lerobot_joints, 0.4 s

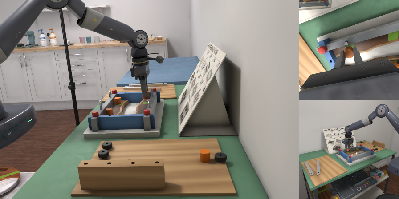R joints -30 58 57 -2 61 31, 580 297 84, 7 0 -100, 1 -100 0, 26. Torso joints 509. Base. Camera 736 -790 379, -12 95 -28, 99 11 -7
{"j1.pos": -30.4, "j2.pos": 58.4, "j3.pos": 57.3, "j4.pos": -2.2, "j5.pos": 61.0, "j6.pos": 30.9, "grip.pos": 24, "t1.pos": 508.6, "forward.pos": 0.0, "left.pos": 0.0, "turn_left.pos": 0.0}

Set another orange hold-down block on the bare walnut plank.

{"j1.pos": -30.3, "j2.pos": 58.2, "j3.pos": 57.6, "j4.pos": -2.2, "j5.pos": 60.8, "j6.pos": 30.8, "grip.pos": 0, "t1.pos": 508.6, "forward.pos": 0.0, "left.pos": 0.2, "turn_left.pos": 0.0}
